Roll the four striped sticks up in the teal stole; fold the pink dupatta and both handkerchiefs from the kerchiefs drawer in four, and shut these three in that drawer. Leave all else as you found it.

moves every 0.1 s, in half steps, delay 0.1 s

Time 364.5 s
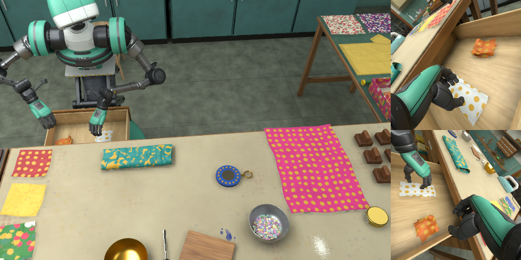C549 R322835557500600500576500435032t515523624i521570626m504571625r487572622l472573609e239808621 L375868574500600500542500591040t515480625i521426625m504426625r488425622l472423609e449837651

R477482498500530500500 L506506489500470500500
R477484498500530500500 L506512489500470498500
R479484497500532500500 L506516487500470498500
R481484497500532500500 L504520487500470500500
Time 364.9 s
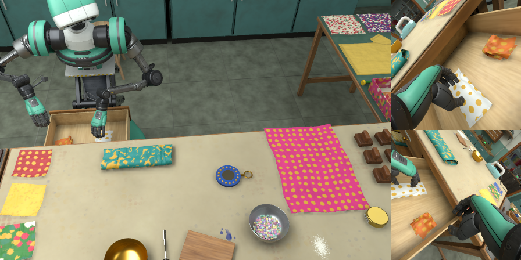C549 R317831556500600499559500419032t515523624i521570626m504571625r487572622l472573609e236805623 L376870572500600500521500598040t515480625i521426625m504426625r488425622l472423609e444840652

R484486499500528500500 L506520487500472500500
R486488498500526502500 L504520487500474500500e479510497
R490492500500522502500 L502516489500480498500
R494496499500514500500 L503510491500486498500
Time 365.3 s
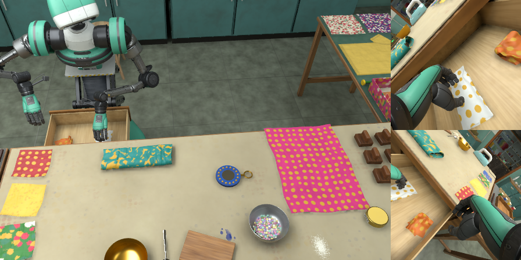C549 R313828556500600500540500409032t515523624i521570626m504571625r487572622l472573609e235804624 L377874569499600500501500600040t515480625i521426625m504426625r488425622l472423609e438843652

R496498499500506500500 L499504496
L500502500500498500500
hold
hold
L500502500
